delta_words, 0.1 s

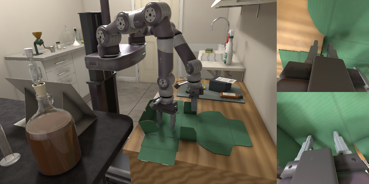R 109 496 745, 1 100 -1, 79 -1 -61, 60. L 274 473 855, 8 100 -2, -28 1 -96, 29. Base. Camera 519, -2 40 92, 100 5 0

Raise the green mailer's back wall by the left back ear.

R left 2 down 4 away 7 ccw 19 L down 6 near 1 tipaway 0 B500500500
